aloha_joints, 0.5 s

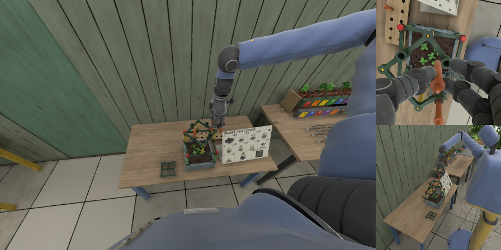R joints 114 53 -119 132 -74 3 -13, 574 -288 488, 2 -1 -100, -100 1 -2, 10, tips 0 -15 177, 15 24 178, -15 12 179. Torso joints 905. Base. Camera 131 -26 1037, 63 -15 -76, -23 -97 0
[1.994, 0.920, -2.072, 2.299, -1.296, 0.058, -0.232, 0.07, 0.000, -0.015, 0.177, 0.015, 0.024, 0.178, -0.015, 0.012, 0.179, 0.905, 0.000, 0.000, 0.000]

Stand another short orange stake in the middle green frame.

[1.965, 0.918, -2.072, 2.335, -1.285, 0.032, -0.196, 0.00, 0.000, -0.005, 0.174, 0.015, 0.025, 0.178, -0.015, -0.004, 0.172, 0.905, 0.000, 0.000, 0.000]
